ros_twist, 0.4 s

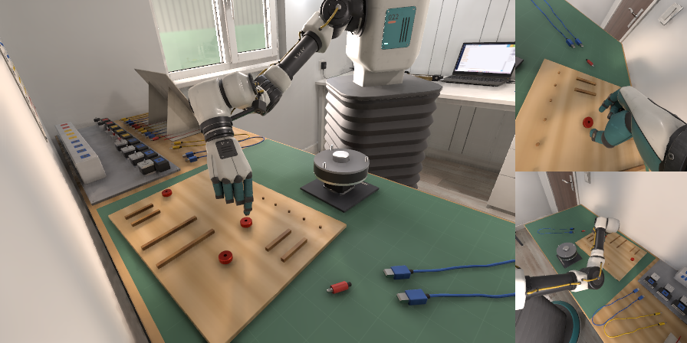R 523 -490 70, 0 0 -100, 94 34 0, 23, tips 15 20 125, 15 73 125, 6 44 74, -10 40 66, -22 39 60. Base. Camera 975 -434 387, -88 -3 -48, 1 100 -9

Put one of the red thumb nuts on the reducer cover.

twist: {linear: {x: 0.002, y: 0.003, z: -0.075}, angular: {x: 0.00, y: 0.00, z: 0.00}}
gripper: {position: 0.024}
thumb: {thumb_x: 0.000, thumb_y: 0.000, thumb_z: 0.000}
index: {index_x: 0.000, index_y: 0.000, index_z: 0.000}
middle: {middle_x: 0.000, middle_y: 0.000, middle_z: 0.000}
ring: {ring_x: 0.000, ring_y: 0.000, ring_z: 0.000}
little: {little_x: 0.000, little_y: 0.000, little_z: 0.000}
cmd_vel: {linear: {x: 0.000, y: 0.000}, angular: {z: 0.000}}
